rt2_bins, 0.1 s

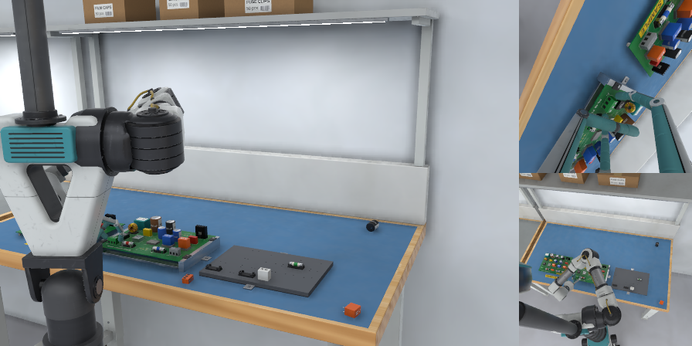R 432 77 43, 66 -24 -71, 67 -23 70, 61, tips 0 53 154, 25 14 200, -25 14 200. Base. Camera -931 -492 599, 97 9 -25, 9 -100 -2

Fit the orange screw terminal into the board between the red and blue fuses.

0 128 127 139 128 128 128 165 128 128 128 128 128 128 128 128 128 128 128 128
